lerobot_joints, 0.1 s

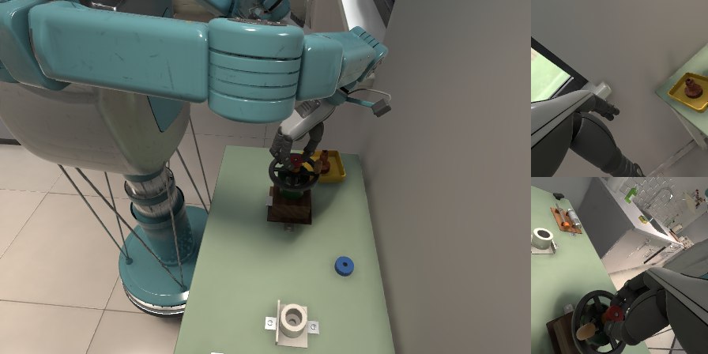R joints 99 17 -109 79 116 -103 -147, 425 -145 955, 0 1 -100, -89 -45 0, 19, tips 15 30 124, 24 64 125, 6 64 124. L joints 43 36 -42 136 27 -108 57, 422 164 985, 0 0 -100, -100 0 0, 96, tips 15 12 123, 21 -106 124, 4 -106 125. Torso joints 327. Base. Camera 386 -591 1387, -3 67 -74, 100 8 2
{"right_j1.pos": 99.1, "right_j2.pos": 17.2, "right_j3.pos": -109.3, "right_j4.pos": 79.4, "right_j5.pos": 116.5, "right_j6.pos": -103.4, "right_j7.pos": -147.2, "right_grip.pos": 20, "right_thumb_x.pos": 14.6, "right_thumb_y.pos": 29.6, "right_thumb_z.pos": 123.8, "right_index_x.pos": 23.7, "right_index_y.pos": 63.7, "right_index_z.pos": 124.6, "right_middle_x.pos": 5.6, "right_middle_y.pos": 64.2, "right_middle_z.pos": 123.8, "left_j1.pos": 43.0, "left_j2.pos": 35.7, "left_j3.pos": -42.0, "left_j4.pos": 136.5, "left_j5.pos": 26.9, "left_j6.pos": -108.5, "left_j7.pos": 57.2, "left_grip.pos": 100, "left_thumb_x.pos": 15.2, "left_thumb_y.pos": 12.0, "left_thumb_z.pos": 123.1, "left_index_x.pos": 21.2, "left_index_y.pos": -105.7, "left_index_z.pos": 124.2, "left_middle_x.pos": 4.1, "left_middle_y.pos": -106.2, "left_middle_z.pos": 125.3, "t1.pos": 327.2, "forward.pos": 0.0, "left.pos": 0.0, "turn_left.pos": 0.0}

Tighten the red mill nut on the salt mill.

{"right_j1.pos": 97.9, "right_j2.pos": 19.9, "right_j3.pos": -107.7, "right_j4.pos": 78.2, "right_j5.pos": 120.2, "right_j6.pos": -100.8, "right_j7.pos": -137.7, "right_grip.pos": 5, "right_thumb_x.pos": 16.9, "right_thumb_y.pos": 51.0, "right_thumb_z.pos": 116.8, "right_index_x.pos": 22.3, "right_index_y.pos": 54.3, "right_index_z.pos": 121.7, "right_middle_x.pos": 5.4, "right_middle_y.pos": 56.8, "right_middle_z.pos": 121.0, "left_j1.pos": 43.0, "left_j2.pos": 35.7, "left_j3.pos": -42.1, "left_j4.pos": 136.5, "left_j5.pos": 26.9, "left_j6.pos": -108.6, "left_j7.pos": 57.3, "left_grip.pos": 100, "left_thumb_x.pos": 15.2, "left_thumb_y.pos": 12.0, "left_thumb_z.pos": 123.1, "left_index_x.pos": 21.2, "left_index_y.pos": -105.7, "left_index_z.pos": 124.2, "left_middle_x.pos": 4.1, "left_middle_y.pos": -106.2, "left_middle_z.pos": 125.3, "t1.pos": 327.2, "forward.pos": 0.0, "left.pos": 0.0, "turn_left.pos": 0.0}
